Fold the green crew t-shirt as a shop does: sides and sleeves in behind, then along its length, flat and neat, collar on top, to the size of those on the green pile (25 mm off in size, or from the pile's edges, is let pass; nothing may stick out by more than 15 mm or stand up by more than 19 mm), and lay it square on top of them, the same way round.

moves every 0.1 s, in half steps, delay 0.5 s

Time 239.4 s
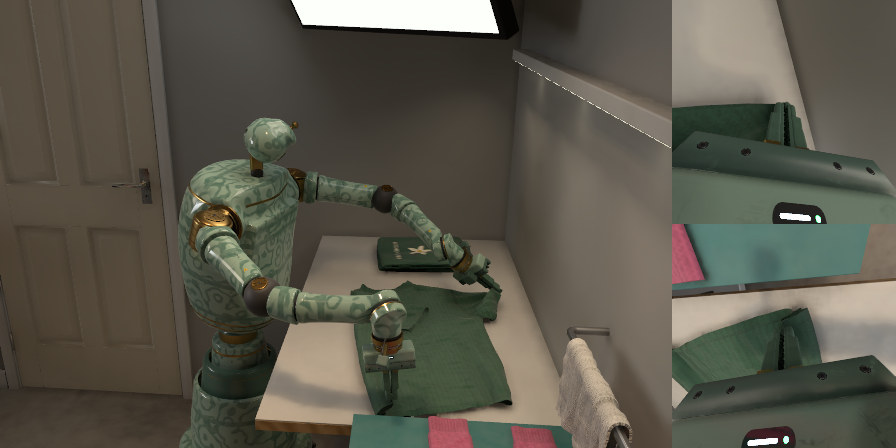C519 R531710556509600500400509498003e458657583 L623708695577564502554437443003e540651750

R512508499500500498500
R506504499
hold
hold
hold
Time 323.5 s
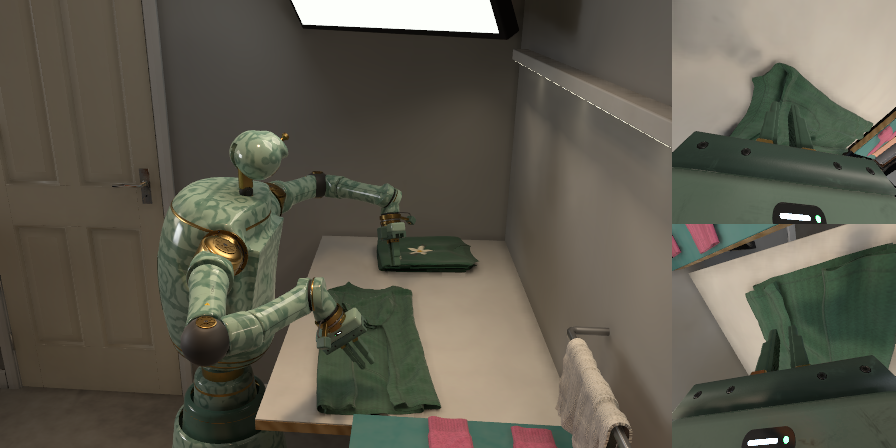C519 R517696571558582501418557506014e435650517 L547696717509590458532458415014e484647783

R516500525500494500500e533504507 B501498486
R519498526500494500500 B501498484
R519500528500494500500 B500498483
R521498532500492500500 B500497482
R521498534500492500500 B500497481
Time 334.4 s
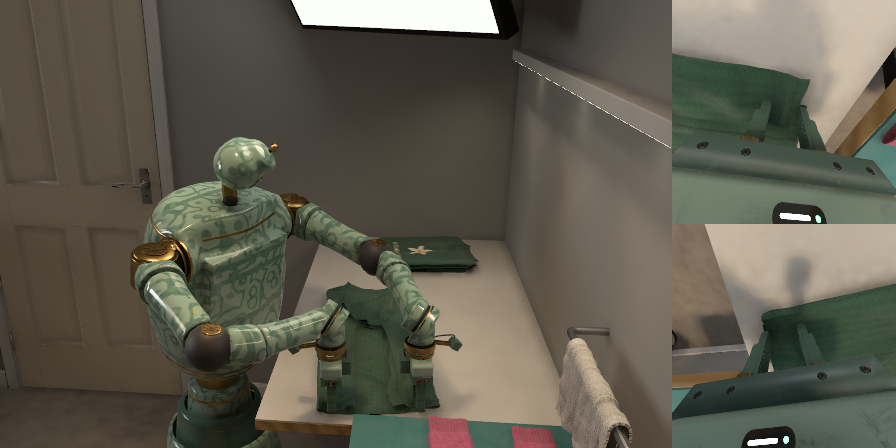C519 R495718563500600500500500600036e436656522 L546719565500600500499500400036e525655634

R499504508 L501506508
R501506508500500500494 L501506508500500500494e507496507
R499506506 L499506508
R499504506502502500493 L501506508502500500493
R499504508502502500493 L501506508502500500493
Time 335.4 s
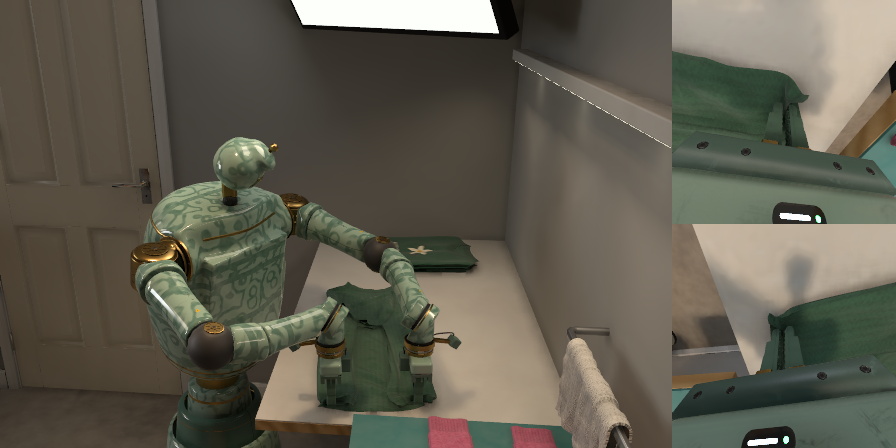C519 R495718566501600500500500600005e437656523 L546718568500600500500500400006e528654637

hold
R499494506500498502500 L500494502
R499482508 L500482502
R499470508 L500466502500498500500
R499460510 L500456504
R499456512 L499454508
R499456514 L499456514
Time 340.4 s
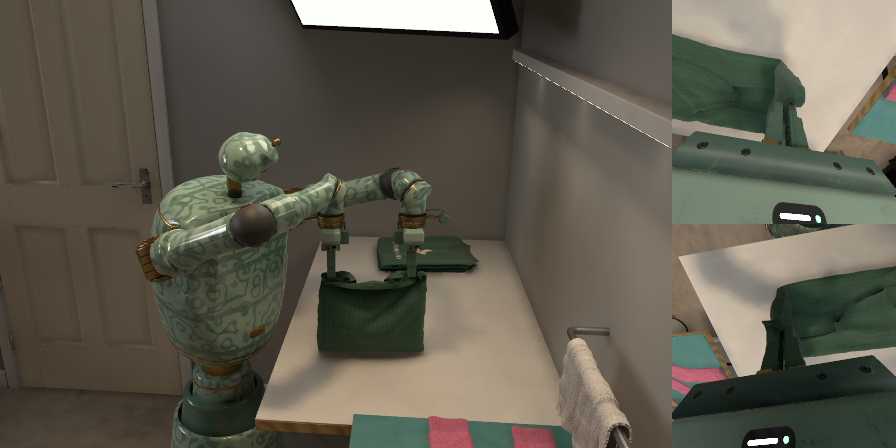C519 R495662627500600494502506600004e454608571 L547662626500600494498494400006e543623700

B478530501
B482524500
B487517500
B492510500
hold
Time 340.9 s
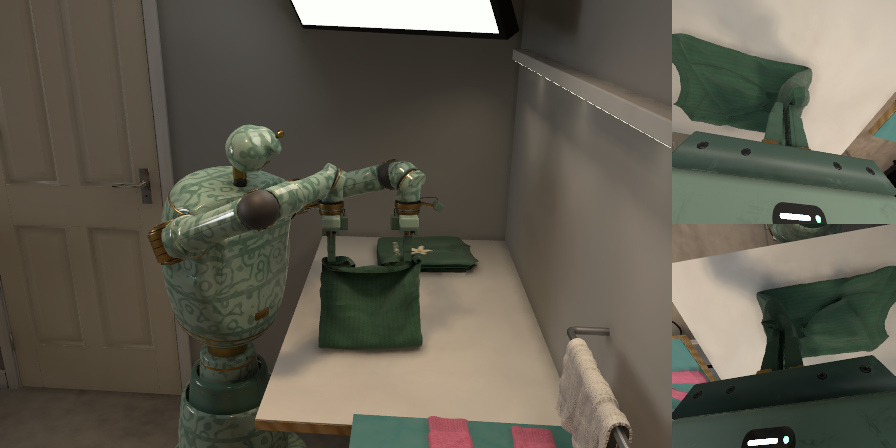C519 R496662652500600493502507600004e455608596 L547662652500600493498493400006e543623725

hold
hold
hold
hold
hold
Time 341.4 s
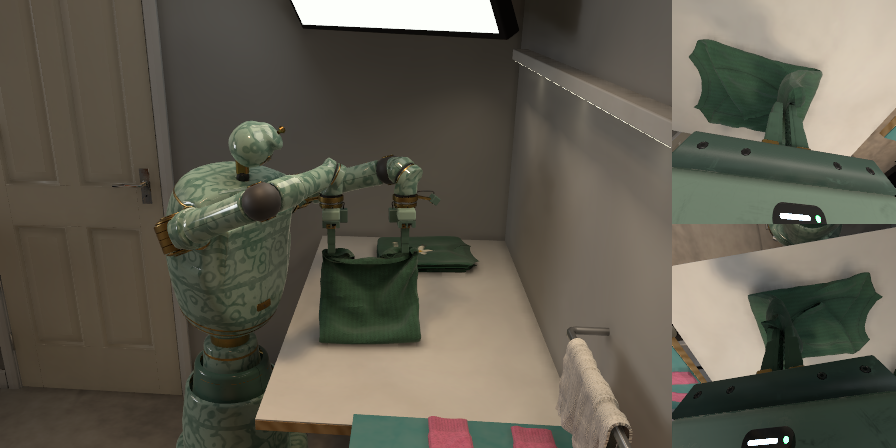C519 R496662663500600493502507600004e455608607 L547662662500600493498493400006e543623735

hold
hold
hold
hold
hold
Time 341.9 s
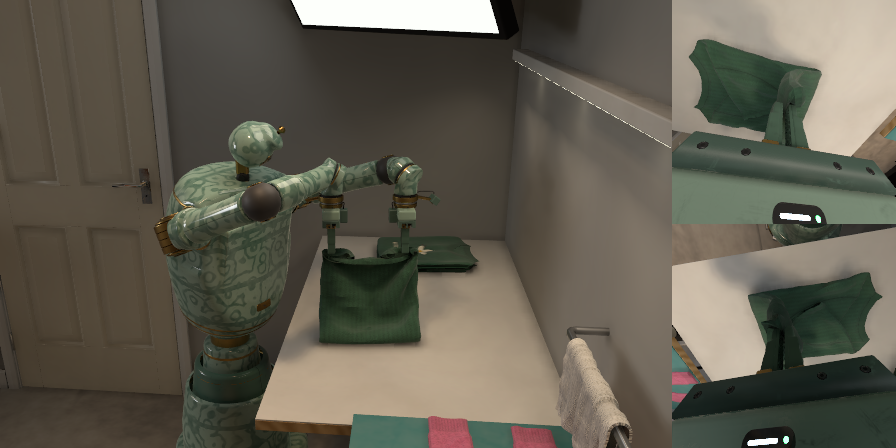C519 R496663662500600493502507600004e455608607 L547662662500600493498493400006e543623735

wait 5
R500496504 L500496504
R501490510 L501492508
R502486516500502500500 L501486512500502500500
R502484518 L503484514
R504484518 L503484514500502500500
R504484516500502500500 L503484514
R501488514 L503486512500502500500
R501490512 L501490510
R501494506
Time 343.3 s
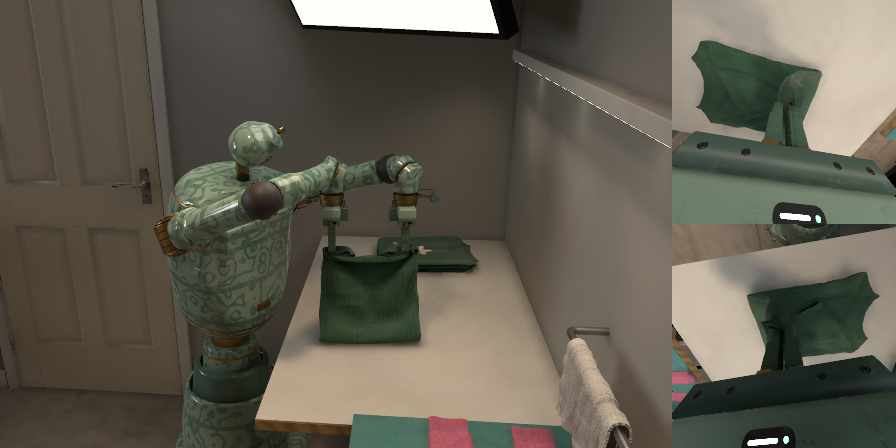C519 R496661665500600493502507600004e455606609 L547660663500600493498493400006e543622737

L500498502
hold
hold
hold
L498498500
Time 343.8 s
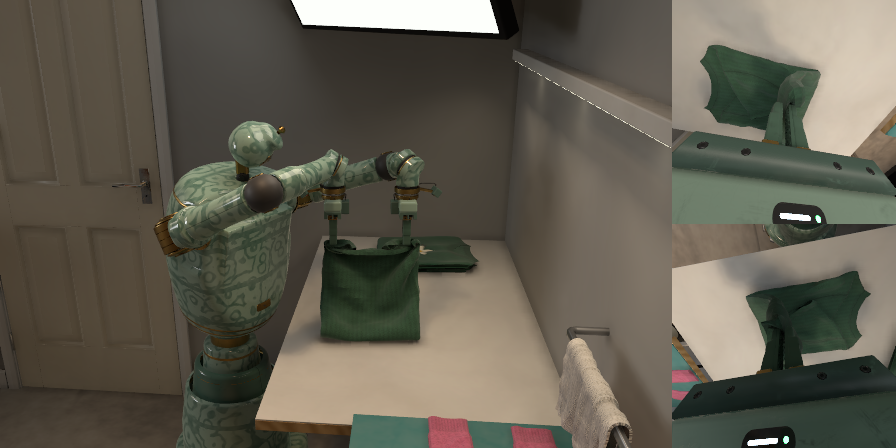C519 R497657668500600493503507600004e456604613 L548657666500600493497493400006e542620739

hold
R498498500
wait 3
R499504512498500500500 L499504510498500500500
R498508522 L500508522
R499510528498502500500 L501508528496500500500
R501508526498502498500 L500508524
R500506516 L499506514
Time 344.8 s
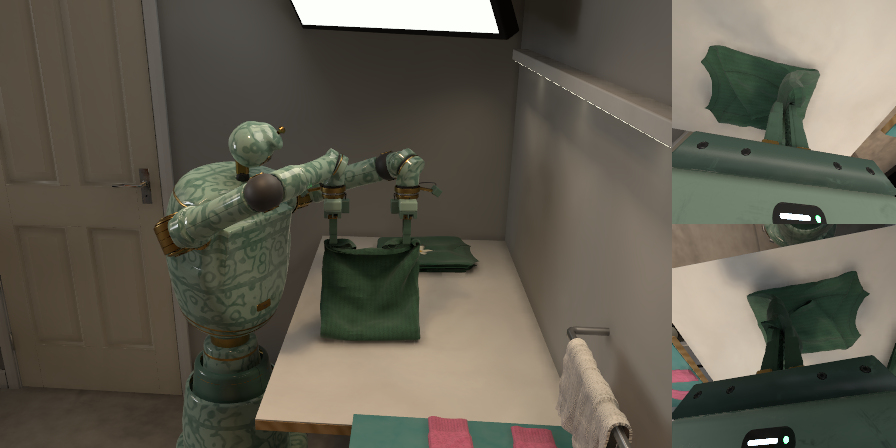C519 R497657668500600493503507600004e456604613 L548657666500600493497493400006e542620739

hold
hold
hold
hold
hold
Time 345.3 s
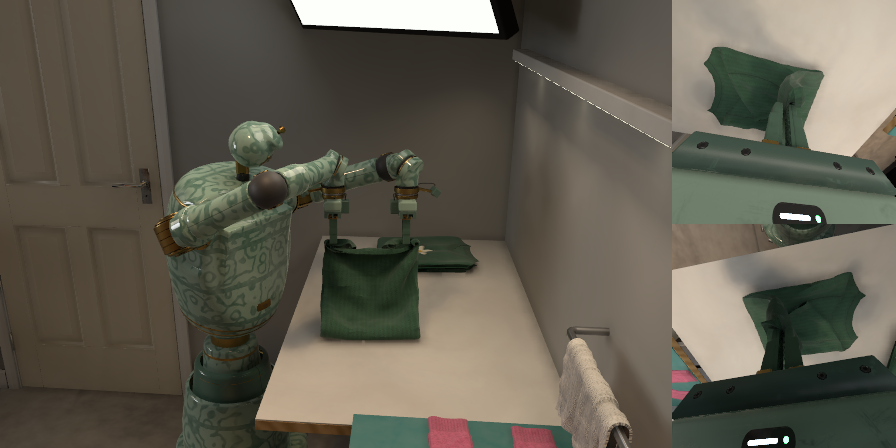C519 R497660674500600491504509600004e458604618 L549660672500600491496491400006e543623746

L498498500500502500500
R498498498 L498498496 B500500501
R497498494 L497498492 B500501503
R495498488500502500500 L495498486500502500500 B500502506
R492498485500504500500 L492500481500504500500 B499503508
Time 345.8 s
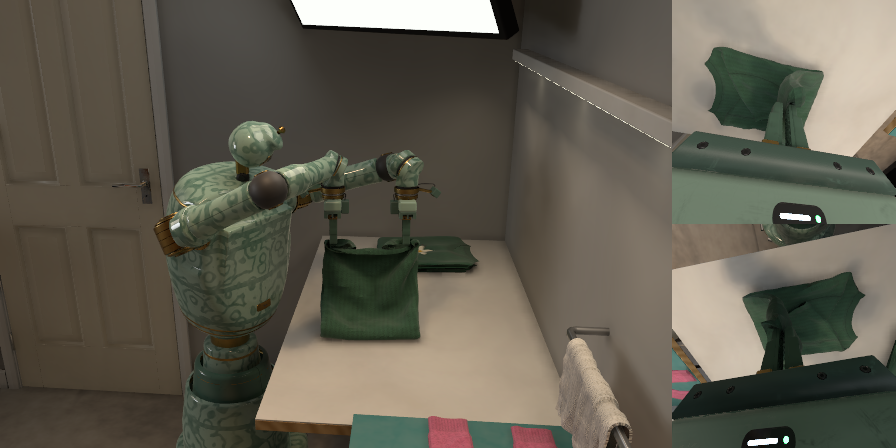C519 R497660674500600492504508600004e458604618 L549660672500600491496491400006e543623746

R490498481500506500500 L489500473500504500500 B499504510
R488500477498506500500 L487498467500506500500 B499505513
R487500473498506500500 L486498461500506500500 B499505515
R485498471500506502500 L486500457498506500500 B499506517
R483498466500508502500 L483498453498508498500 B499507518
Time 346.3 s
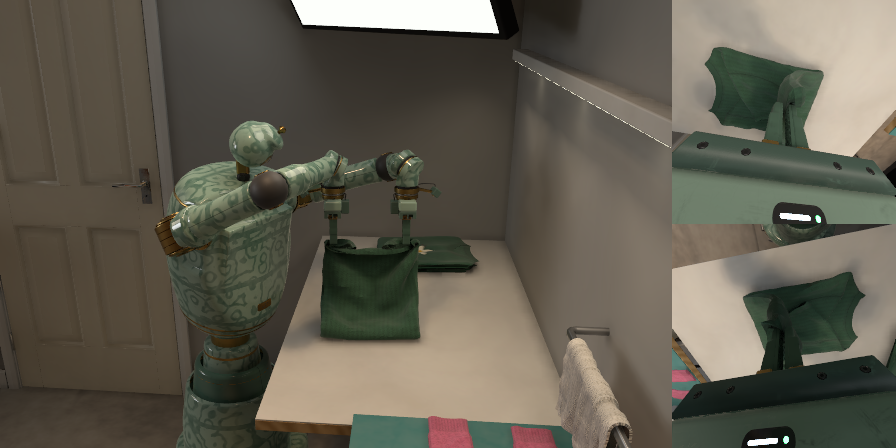C519 R497660673500600492504508600004e459604617 L549660671500600491496491400006e543623745

R482498464500508500500e483502466 L481498450500508498500 B498507520
R482500462500508500500 L481500448500508500500 B498507521
R480498460500510500500 L478500444500508500500 B498508522
R480498458500510500500 L478498442500510500500 B498508523
R480498458500510500500 L478498440498510500500 B498509524
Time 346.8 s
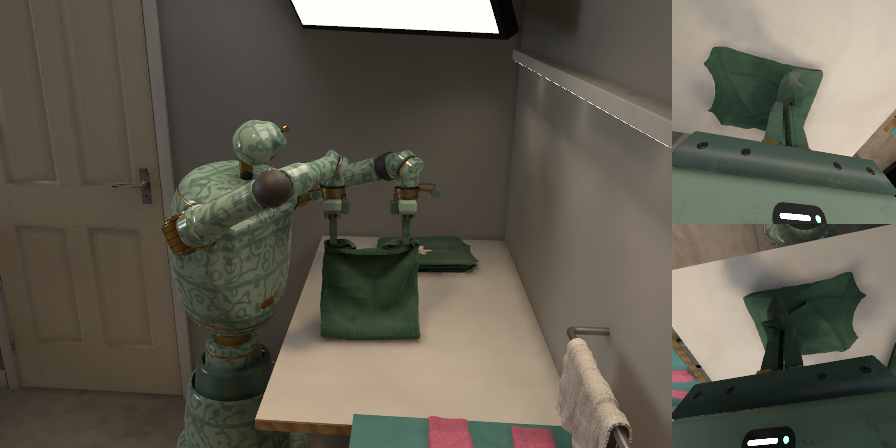C519 R497660673499600491504509600004e461602616 L549660671500600491495491401006e542622745

R478500458500510500500 L476498438498510500500 B499509524
R480500458498510500500 L478498440500510500500 B499508524
R480500456498508502500 L480500440500510498500 B498508524
R480498456500508502500 L478500440498510498500 B498508523
R480496460500510500500e474504462 L476498444498508500500 B498508522
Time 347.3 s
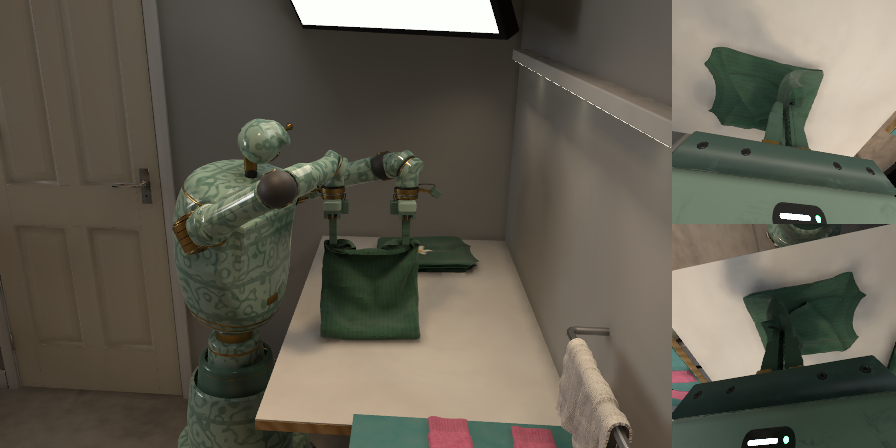C519 R497660673500600492505508600004e465602613 L548660671499600492496491400006e539622745

R482498462500510500500 L479498446500508500500 B498508522
R482500464500508500500 L481498448500508498500 B498508521
R483498466498508500500 L483498453500508498500 B499507519
R485498469498508500500 L484498457500506500500 B499506517
R487500471500506500500 L486500461500506500500 B499505516
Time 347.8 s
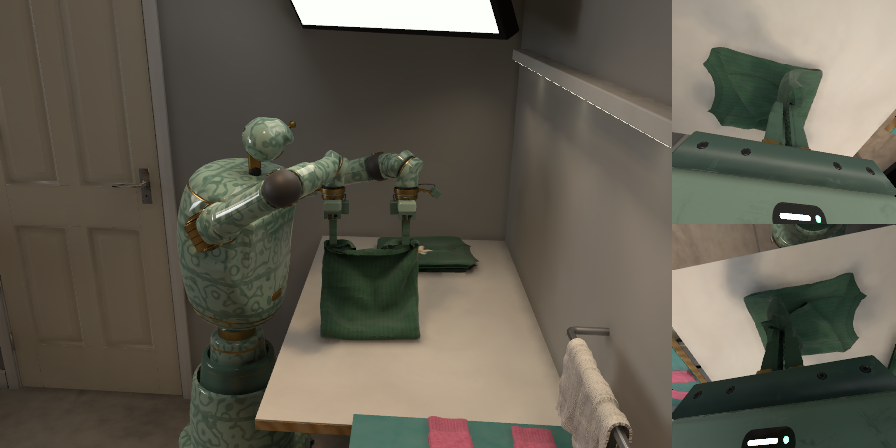C519 R497659673500600492505508600004e467602612 L548660671499600491495491401006e534622744

R487500475500504500500 L487500465498506500500 B499505514
R488498481500504500500 L489498473 B499504512
R492498485500504500500 L492498479500504498500 B499504509
R493498489 L494498482 B499503507
R495498492500502500500 L495498488 B500501504
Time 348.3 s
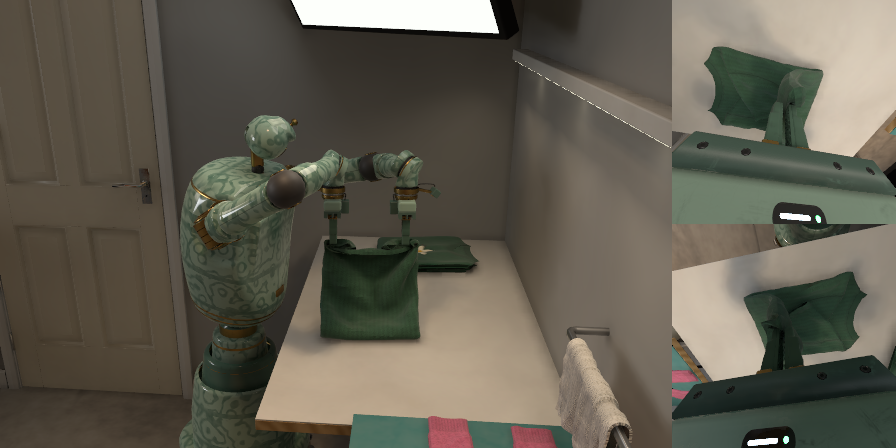C519 R497660673500600491505509599004e469602611 L548660671499600492496492400006e529622742

hold
hold
R498500500
hold
hold
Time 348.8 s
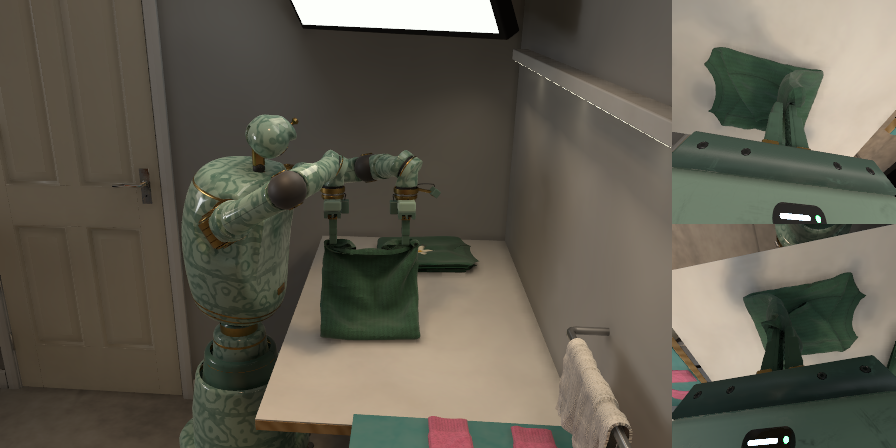C519 R497660674500600492504508600004e470602611 L549660671500600491496491400006e526622742

hold
R499510508 L499510506
R500522516498500500500 L499522514498500500500
R502534522 L502534524
R503540526498500500500 L503540528498500500500
R503542528498500500500 L501542528498500500500
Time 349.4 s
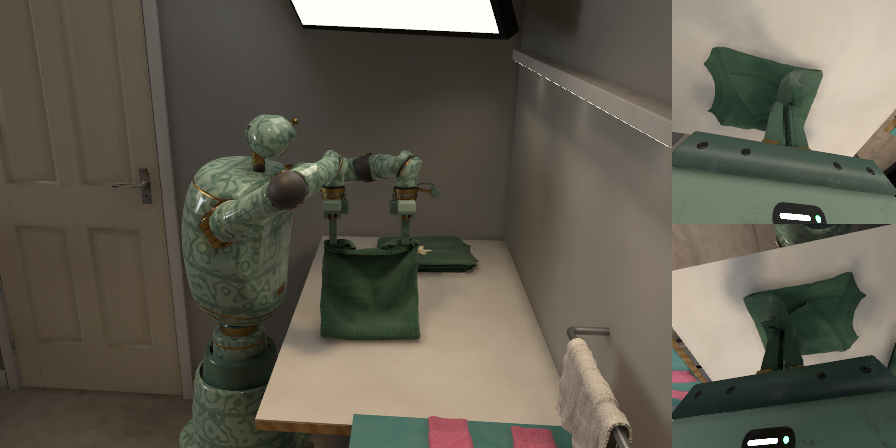C519 R497660673500600492505508600004e470602611 L548660671500600491496491400006e526622742

R501542528498500500500 L501542526496500502500
R501542528498500500500 L501544528
R503544528496500498500 L501542528496502500500
R503542530496500498500 L501542528
R501542530 L501542530496500500500
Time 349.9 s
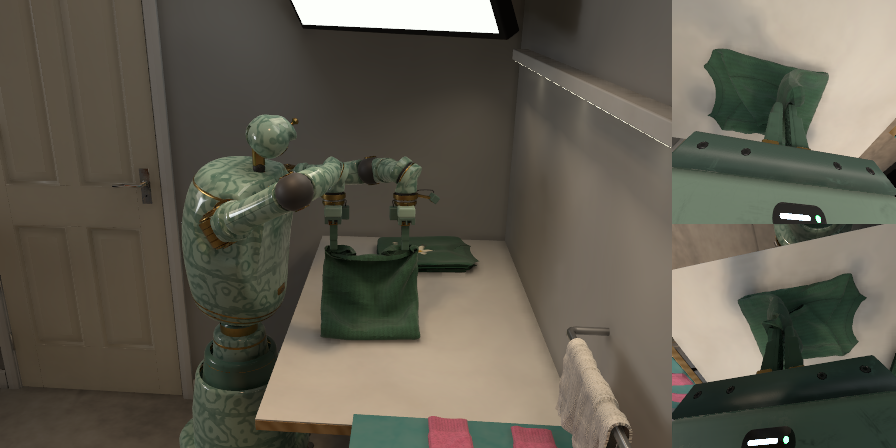C519 R498667678499599490504510599004e476605616 L549667676500599490496490401006e530628750

R499540530496500500500e531528533 L501542530496500500500
R499540530e530526539 L499540528496500500500
R501542530496500500500e528522537 L499542530496500500490
R501542528496500498500e524524538 L501542530496500500500
R501544528 L501544526496500500500
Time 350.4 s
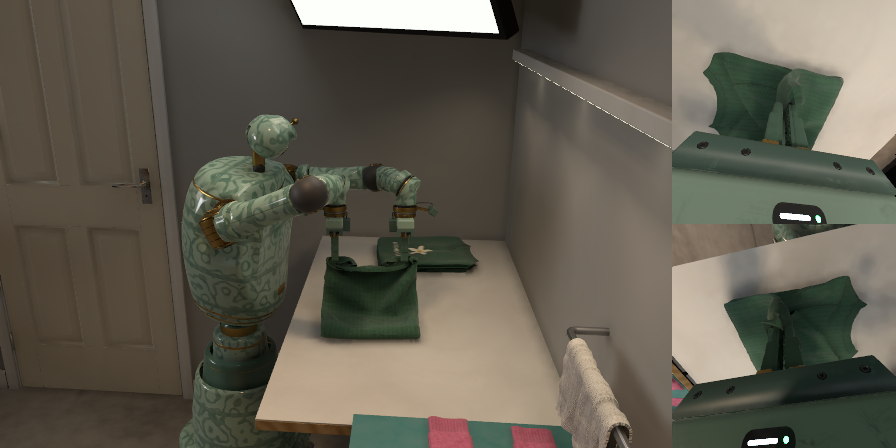C519 R498679686499599486505514599004e485610625 L549679683500599487495487401006e534637760

R501544526496500500500 L500544524496500500500
R500544522496500500500 L500544522496500500500
R498544522496500500500 L500544522496500500500
R500536518 L500536518496500500500
R499526514 L499526512
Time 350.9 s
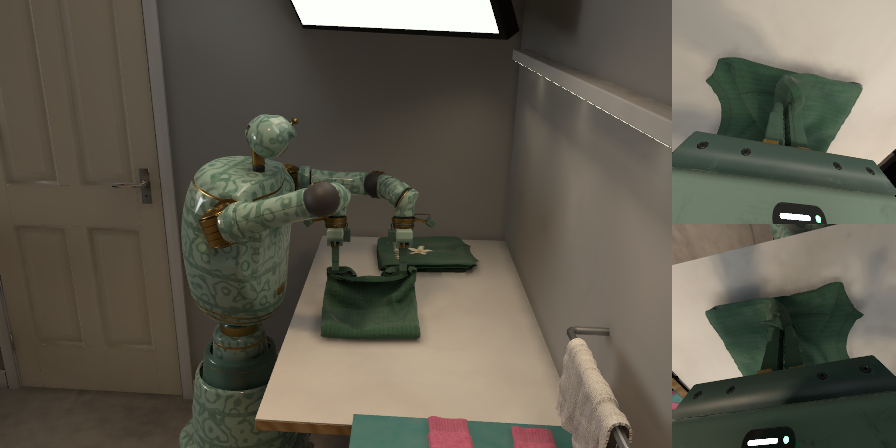C519 R499691693499598483505517598004e492617635 L550691691500599483495483402005e535647771

R499512506500500498500 L499512506498502500500
hold
hold
hold
hold
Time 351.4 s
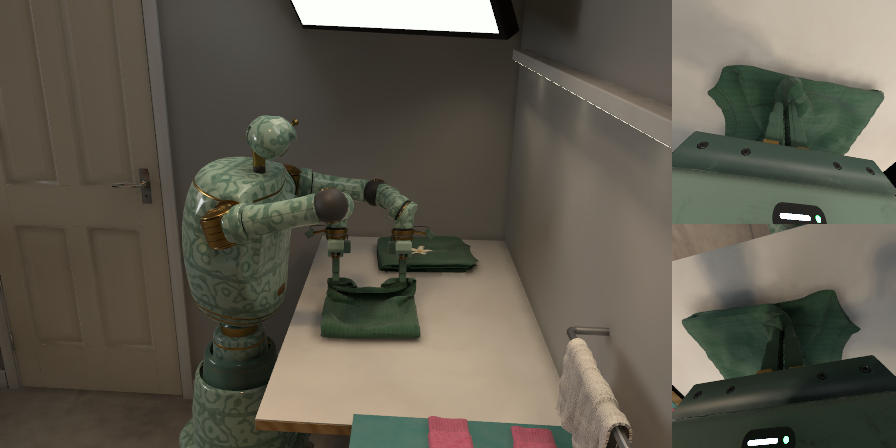C519 R499702699498598480505520598004e496623643 L550702696499598480496480402005e534655777

R499512508498500500500 L499512508498500500500
R500524516496500500500 L500524516496500500500
R500530520 L502528520
R502526516500500500510 L502526518500498500510
R499520512e505524508 L499520510502500500509
R499512508504500500509 L497512508504500500512
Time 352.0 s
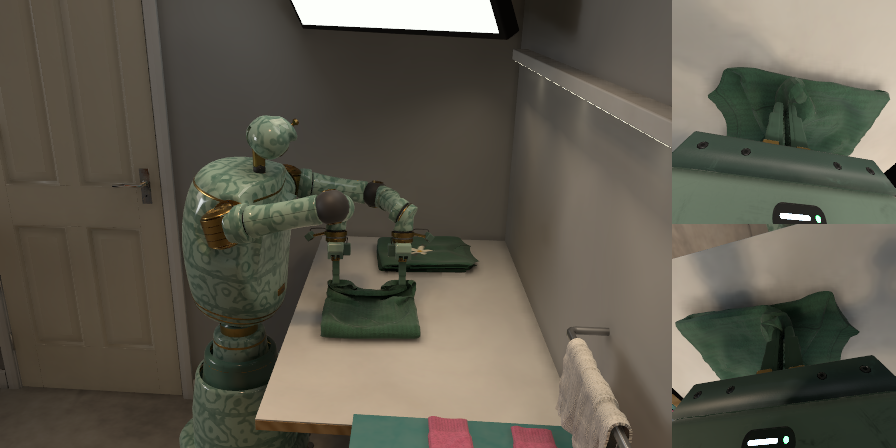C519 R499703699499598479505521598004e496624644 L550703697499598479495479402005e534656779

R499506512510500499500 L499506512510500499500
R500504516518500498509 L500506516516500498515
R500504522522500498500 L502504522520500498500
R501506526522500498507 L501504528522500498507
R499506532520500498500 L501504532520500498500
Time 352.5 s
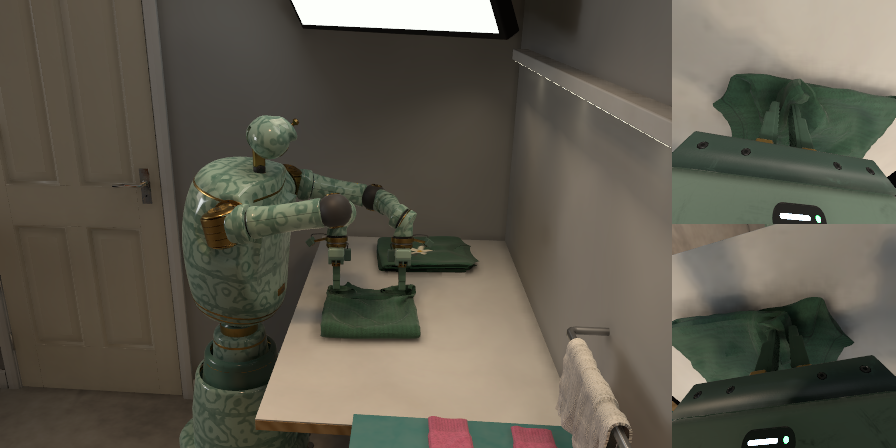C519 R499710704498598478505522597024e498630648 L550710701499598478495478402014e533659782

R499506532516500500504 L501506532516500500504
R501506534 L501504534510500501500
R501504534504500500504 L501502534504500500505
R501500534 L499502534
R499498532500500500505 L501500532500500500504
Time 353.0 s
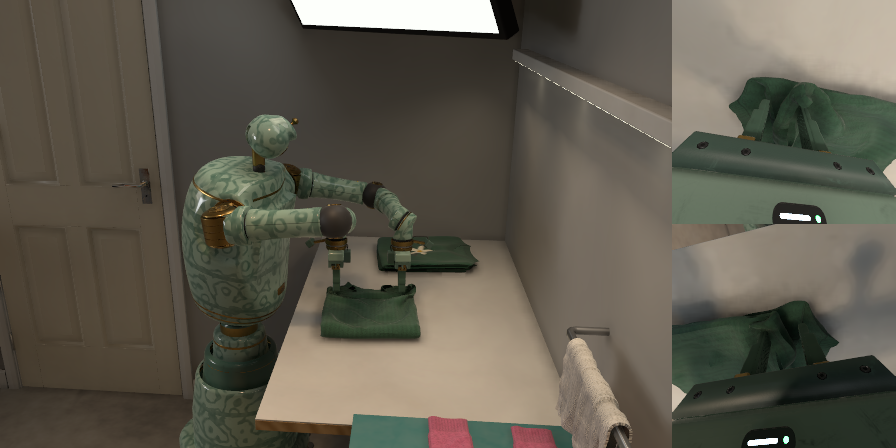C519 R500711709500600494505506600040e498636643 L551711706500600494495494400040e534656780

R501496530 L501496528
R501490526500500500504 L501490526500500500504
R500478516496500498500 L500476518496500500500
R499466506492500499505 L499464506492500501505
R499462494488500499500 L497462492490500501500
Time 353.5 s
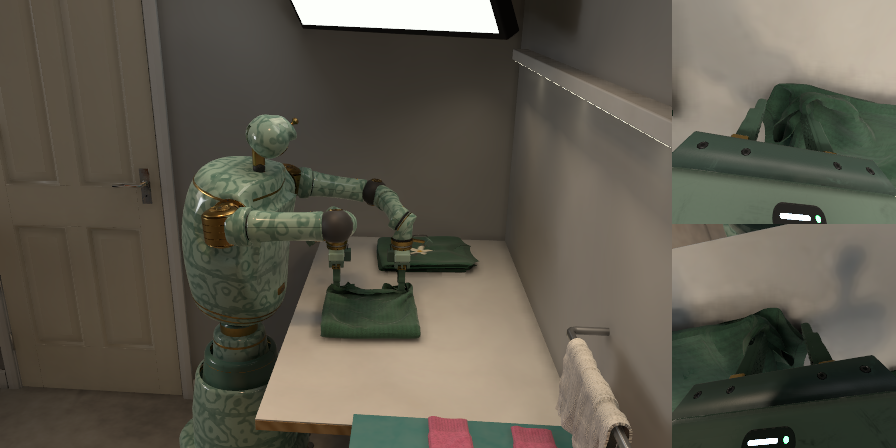C519 R500713718500600500505500600053e499638649 L551713715500600500495500400053e533655786

R498466484488500501500e497470506 L498466484488500501500
R499478486492500501500 L499478486
hold
hold
hold
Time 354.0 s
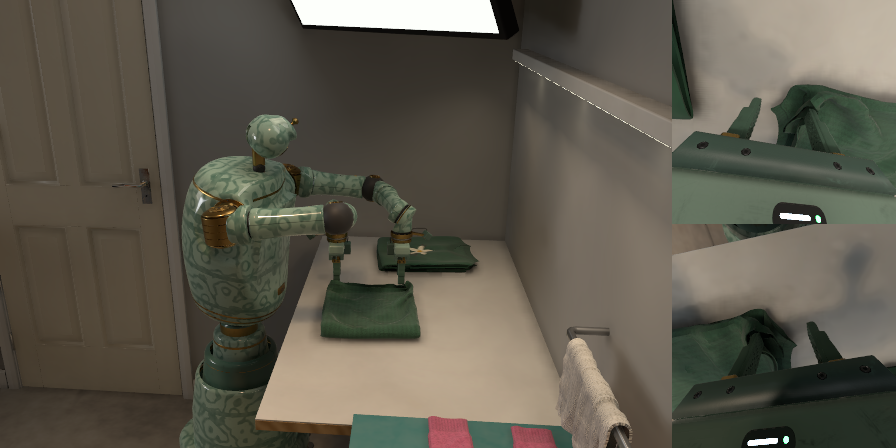C519 R500707722500600496505504600062e499632655 L551707720500600496495496400062e532652791

hold
hold
R497502490498500500500 L501502490496500500512
R496504480496500500505 L500504478494500501533
R493506471496500500500 L501506466492500501500
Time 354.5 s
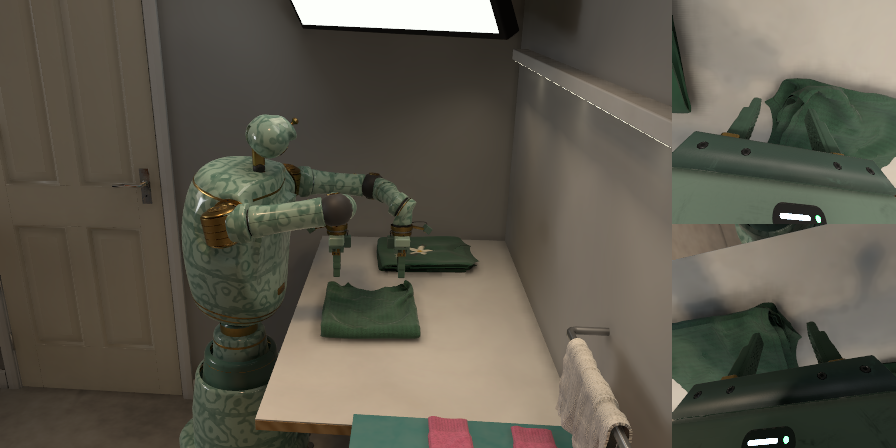C519 R500704720500600491505509599062e499629655 L551704718499600492495492400062e532652791

R493508467496500500500 L500508462492500499508
R493512475 L501518472494500499500
R494516484 L500528482
R495520494502500500500 L499536492500500500500
R500522498504500500500 L498540498502500500500
R500518500504500500500 L498532500
R498512500 L500522500502500500500
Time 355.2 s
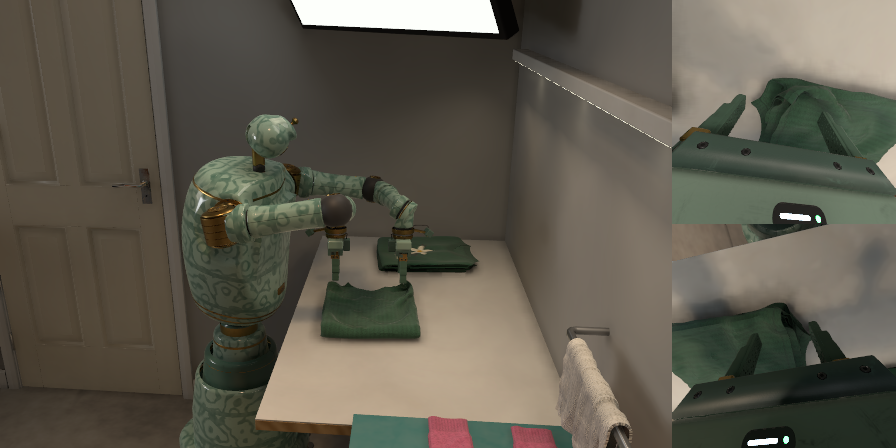C519 R499705714499599488505512599067e498629651 L552706710499599486495486401101e533655787

R498506500 L500512500
L498504500
hold
hold
hold
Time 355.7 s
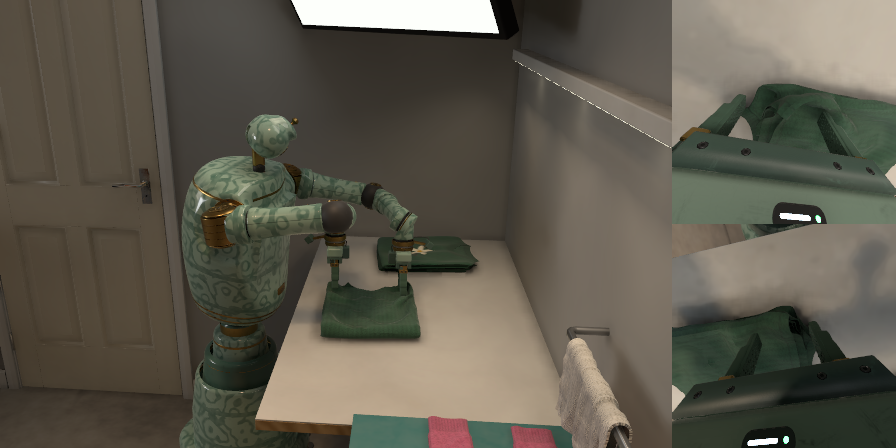C519 R498711713499600490505510599067e499633649 L552715709499599487495487401101e532660785

R500502500 L500498504500500500494
R500506500 L501498508502500500484
R498510500 L499498510
R498510500 L499498510502500500490
R498512500 L499498512502500500500
R500512500 L499498512502500500495
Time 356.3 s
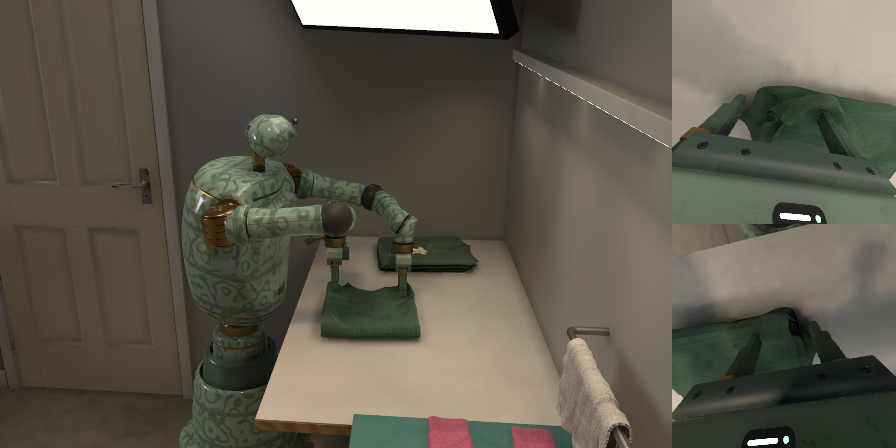C519 R498711713499600490505510599067e499633649 L552716709499599487495487401099e532660785

R500510500 L499500512502500500500
R498506500 L501500508
L500498504
hold
hold
